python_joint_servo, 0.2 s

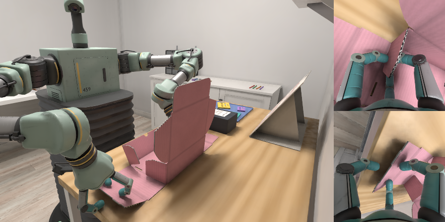R joints 80 53 -84 94 -105 89 102, 512 -242 17, 0 38 -93, 0 93 38, 48, tips 0 -32 133, 28 16 133, -28 16 132. L joints 98 27 -118 120 -162 87 49, 546 112 14, 62 2 -78, 67 -53 52, 0, tips 0 8 132, 12 -4 133, -4 -1 133. Torso joints 263. Base. Camera 879 -479 396, -58 74 -33, 79 62 1
right.servo_j([1.391, 0.921, -1.458, 1.640, -1.834, 1.549, 1.781])
right.gripper.move(0.048)
right.move_thumb(0.000, -0.032, 0.133)
right.move_index(0.028, 0.016, 0.133)
right.move_middle(-0.028, 0.016, 0.132)
left.servo_j([1.703, 0.477, -2.055, 2.087, -2.831, 1.527, 0.861])
left.gripper.move(0.000)
left.move_thumb(0.000, 0.008, 0.132)
left.move_index(0.012, -0.004, 0.133)
left.move_middle(-0.004, -0.001, 0.133)
torso.move(0.263)
base.move(0.000, 0.000, 0.000)

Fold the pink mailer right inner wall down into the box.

right.servo_j([1.374, 0.907, -1.442, 1.643, -1.821, 1.529, 1.800])
left.servo_j([1.687, 0.463, -2.075, 2.074, -2.861, 1.534, 0.871])
left.move_thumb(0.000, -0.002, 0.125)
left.move_index(-0.001, 0.000, 0.124)
left.move_middle(0.010, 0.005, 0.121)
